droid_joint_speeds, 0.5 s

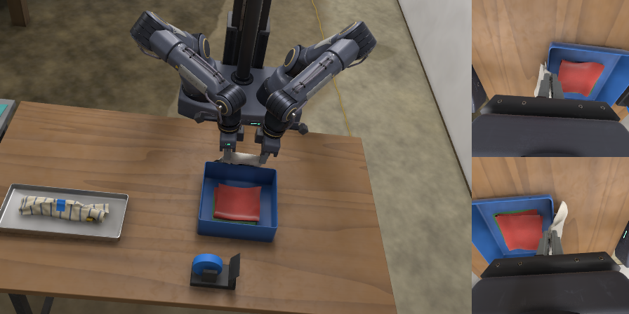R joints 6 45 46 89 -45 75 -38, 476 -46 132, -2 7 -100, -100 -1 2, 5. L joints -1 38 30 90 -34 69 -46, 475 66 131, -2 -7 -100, 100 0 -2, 4. Torso joints 415. Base. Camera 1533 -121 1248, -68 7 -73, -3 99 12

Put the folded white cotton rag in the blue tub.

[-0.05, 0.21, -0.08, -0.30, -0.03, 0.08, -0.15, 0.97, -0.01, 0.24, -0.06, -0.30, -0.03, 0.10, -0.12, 0.97, 0.000, 0.000, 0.000, 0.000]
